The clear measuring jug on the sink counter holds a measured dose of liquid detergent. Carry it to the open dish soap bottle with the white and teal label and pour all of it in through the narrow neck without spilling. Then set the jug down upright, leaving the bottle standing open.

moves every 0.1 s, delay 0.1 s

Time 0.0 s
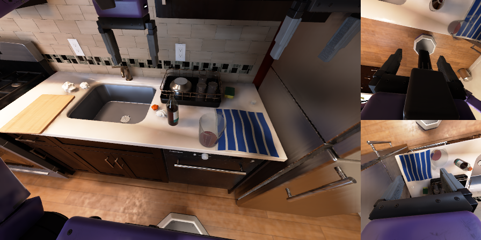C549 R566533323500600500401500512094e592515252 L470542336500600500599500488094e415518280

hold
R499501501500498500500
R498504503500494500500
R497507506500489500500
R497510509500485500500
R496513511501482500500
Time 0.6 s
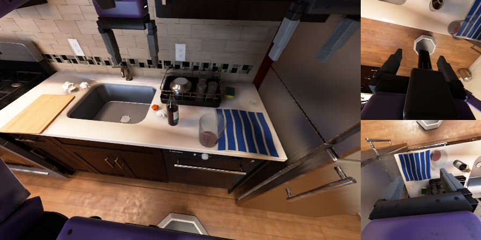C549 R565534324500600500400500507094e592515253 L470542336500600500599500488094e415518280

R495515512501479500500
R495516513501477500500
R495516513501476500500
R495516513501476500500
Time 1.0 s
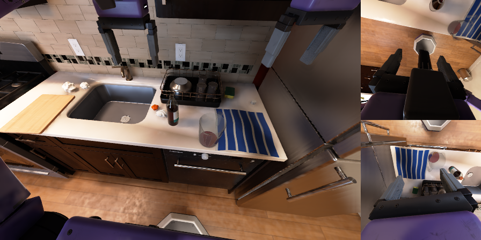C549 R564539328500600501401500483094e593517256 L470542336500600500599500488094e415518280

R494516513501476501500
R494516513500476501500
R494516514500476500500
R494516514501477500500
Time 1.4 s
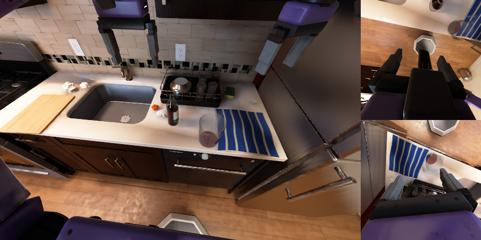C549 R562545333499600501412500453094e593520261 L470542336500600500599500488094e415518280

R494516513501477500500
R494517513501476501500
R494516513500476501500
R494517513500476501500
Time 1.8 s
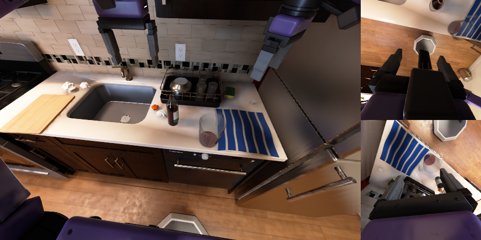C549 R560550337498600502428500431094e593523265 L470542336500600500599500488094e415518280

R494516514501476500500
R494516513501476500500
R494516513501476501500
R494517513500477501500
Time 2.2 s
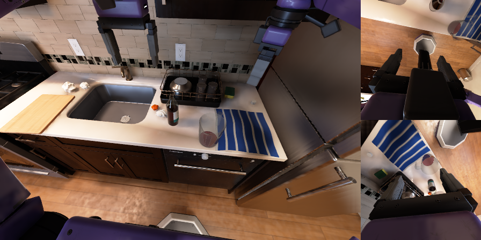C549 R558555342498600501447500415094e592524267 L470542336500600500599500488094e415518280

R494517513500477501500
R495517513500477501500
R494518513501476501500
R494518513501476501500
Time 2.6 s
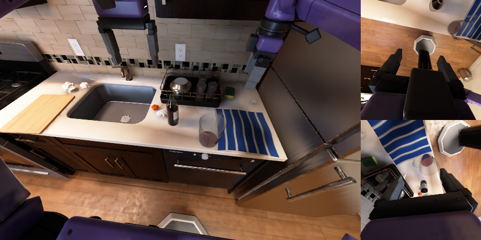C549 R556562347496600500476499403094e591528273 L470542336500600500599500488094e415518280

R494519512501476500500
R495519512500476500500
R495520512500476500500
R495521512500477501500
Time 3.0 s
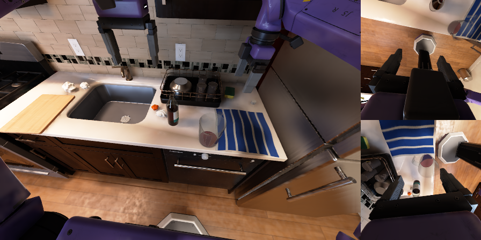C549 R554567350496600500501500400094e590530275 L470542336500600500599500488094e415518280

R495522512500477501500
R495523511500477501500
R495523511500476501500
R495525510500476501500
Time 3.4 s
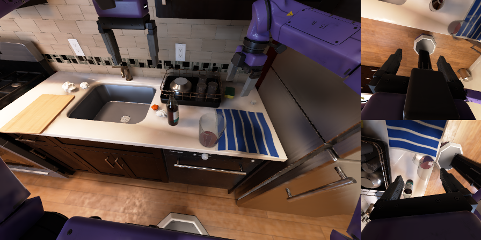C549 R552575354495600498528500404094e588534279 L470542336500600500599500488094e415518280

R495526510500476501500
R496528510500476500500
R496530509500477500500
R497532508500478500500
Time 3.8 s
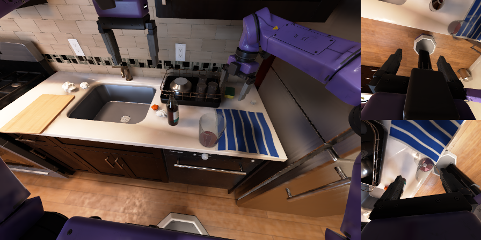C549 R551583358495600496554500416094e587538283 L470542336500600500599500488094e415518280

R497532506500480501500
R498531504500483501500
R499528503500486501500
R500524501500490500500
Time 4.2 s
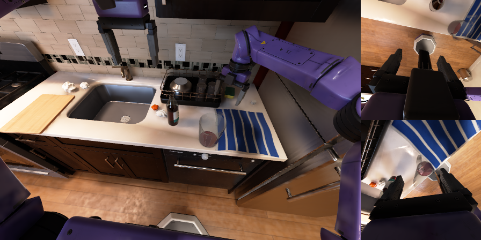C549 R550594360495600495573500431094e586543286 L470542336500600500599500488094e415518280

R500518501500493500500
R500512500
R499506500500498500500
hold
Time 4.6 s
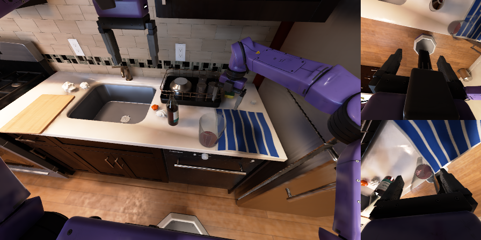C549 R550601361496600494579500439094e587546287 L470542336500600500599500488094e415518280

hold
hold
R499506498503500498486
R498513497506499496472
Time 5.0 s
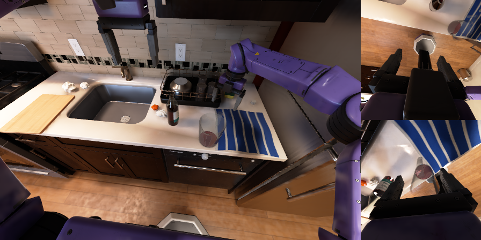C549 R549602361496600494580500440094e587546288 L470542336500600500599500488094e415518280

R496525496509498494500
R496534496511498492486
R496542497510499493500
R498544499508499495500
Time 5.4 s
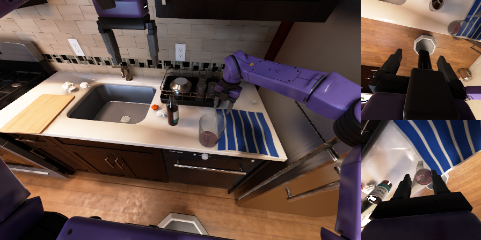C549 R548611360503600504581500441052e590547286 L470542336500600500599500488094e415518280

R499541500505499497500
R501535500503500498500
R501526500502500498500
R501519500
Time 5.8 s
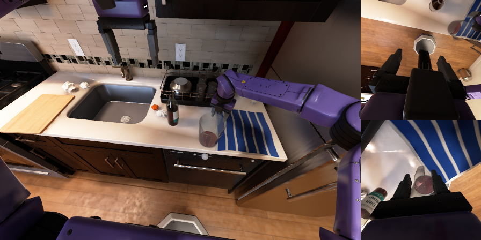C549 R548624359507599510581500441052e592551287 L470542336500600500599500488094e415518280

R500511500501500499500
hold
hold
R500500500500500500460
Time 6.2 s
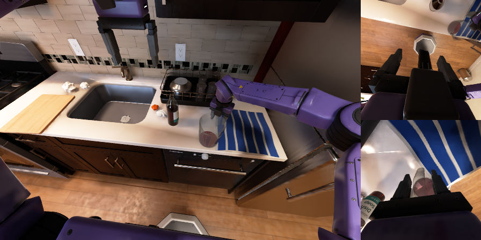C549 R548628360508599511581500441052e592553288 L470542336500600500599500488094e415518280

R500499499500500500460
R500499499500500500462
hold
R500500500
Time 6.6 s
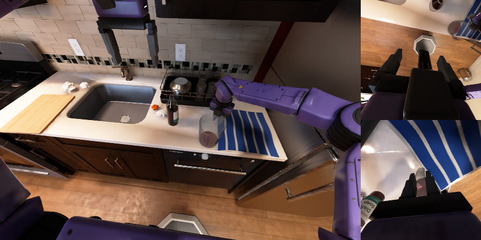C549 R548628359509599512581500441026e592553288 L470542336500600500599500488094e415518280

hold
hold
R500489500
R500478500501500500500
R500462500
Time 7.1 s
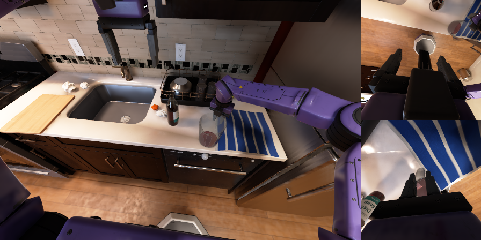C549 R548627359509599511581500441026e592553288 L470542336500600500599500488094e415518280

R500452500
R500442500501500500500
R499436500
R497432501502499499500
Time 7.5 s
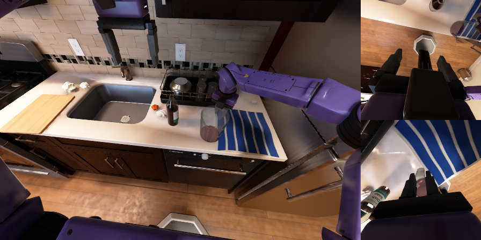C549 R548613360509599513581500442026e592547285 L470542336500600500599500488094e415518280

R494431503502498498500
R489433507504496497500
R483435510506493496500
R476438515509489495500
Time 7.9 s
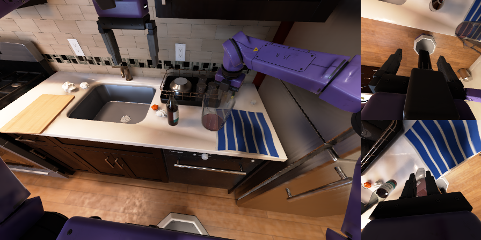C549 R547590361511598516582500443026e587537282 L470542336500600500599500488094e415518280

R469443519511486494500
R464451522513484493500
R461459524514483494500
R460468525515483494500
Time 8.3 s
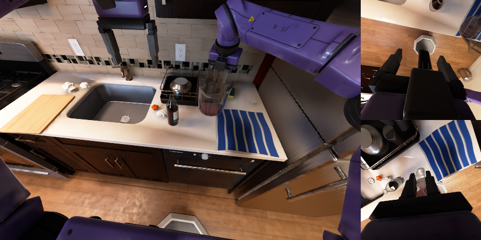C549 R538571367514595529590500456026e576531282 L470542336500600500599500488094e415518280

R459473525515482496500
R458479525515482496500
R458482525516482497500
R457485525516482498500
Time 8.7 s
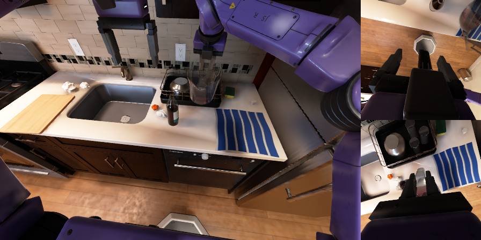C549 R524561375512587548597500475026e567530283 L470542336500600500599500488094e415518280

R456488525516482499500
R456489525516482500500
R456491524516481500500
R457492523516482501500
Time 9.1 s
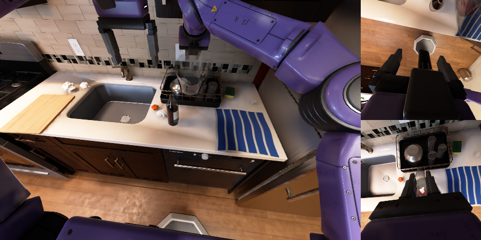C549 R509556384502576564600500496026e560533285 L470542336500600500599500488094e415518280

R458493522516482502500
R458494521516482503500
R459495521516482504500
R460498519517483504500
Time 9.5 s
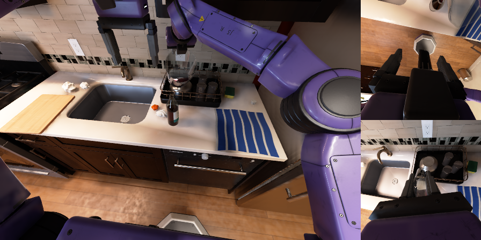C549 R495554392487563576599501517026e557537288 L470542336500600500599500488094e415518280

R463500517517484505500
R467503514516486506500
R472506511515488506500
R479510507514491506500
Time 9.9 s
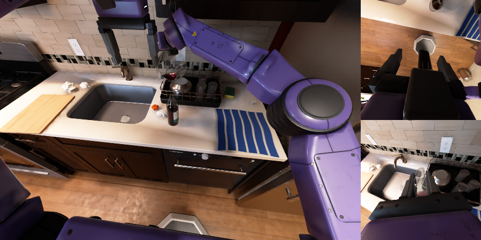C549 R481554399467544584593500536026e555545292 L470542336500600500599500488094e415518280

R485513503513493506500
R492516500510495505500
R497516497508497504500e514505503
R499514496506498503500e511503502
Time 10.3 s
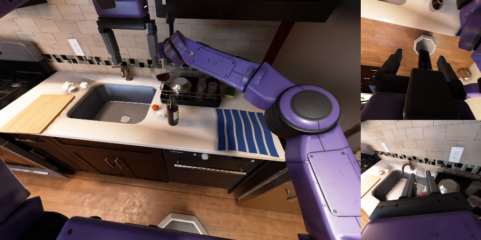C549 R476558400458529586590500544026e559549294 L470542336500600500599500488094e415518280

R500510496504499502500
R500506497
R501502498501500501500
R501500499
